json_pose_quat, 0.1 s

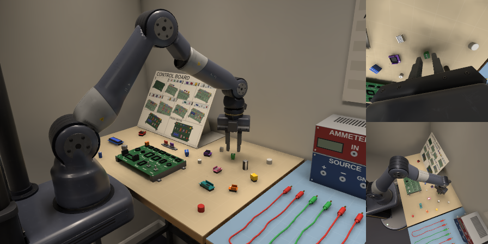R 572 -132 895, 0 0 -100, 51 -86 0, 27. Base. Camera -193 -690 1315, 65 69 -32, 72 -69 -4
{"arm": {"position": [0.572, -0.132, 0.895], "rotation": [0.001, -0.964, -0.267, -0.001], "gripper": 0.027}, "base": [0.000, 0.000, 0.000]}

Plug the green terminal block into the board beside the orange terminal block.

{"arm": {"position": [0.571, -0.130, 0.889], "rotation": [0.001, -0.965, -0.263, 0.000]}}
